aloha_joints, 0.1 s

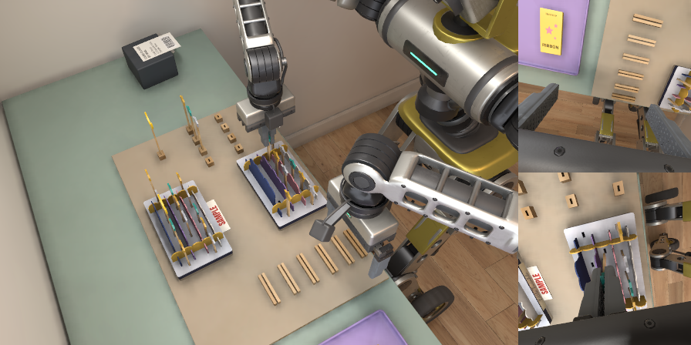R joints 113 38 -112 115 -76 76 -17, 383 -129 129, 0 0 -100, -100 1 0, 3. L joints 118 50 -102 109 -70 94 -124, 404 207 221, 0 0 -100, -2 -100 0, 110. Torso joints 378. Base. Camera 684 481 920, -24 -55 -80, -88 47 -6
[2.060, 0.878, -1.779, 1.900, -1.225, 1.633, -2.157, 1.00, 1.977, 0.661, -1.952, 2.013, -1.330, 1.329, -0.297, 0.03, 0.378, 0.000, 0.000, 0.000]

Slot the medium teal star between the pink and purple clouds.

[2.060, 0.879, -1.779, 1.901, -1.225, 1.632, -2.158, 1.00, 1.948, 0.660, -1.969, 2.022, -1.368, 1.301, -0.284, 0.00, 0.378, 0.000, 0.000, 0.000]
